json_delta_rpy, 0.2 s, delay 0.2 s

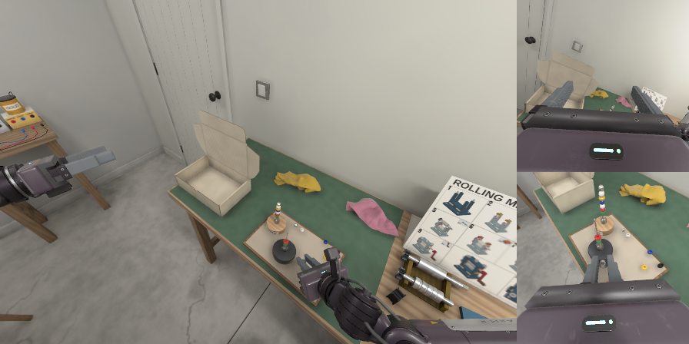R 376 -141 959, 74 24 -63, 31 -95 0, 16. L 490 328 1270, 69 -72 -7, -65 -66 37, 110. Base. Camera 136 -1 1538, 73 -2 -68, -3 -100 0

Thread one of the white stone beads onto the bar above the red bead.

{"right": {"position": {"x": 23.8, "y": 12.3, "z": 12.8}, "grip": 0.12}}
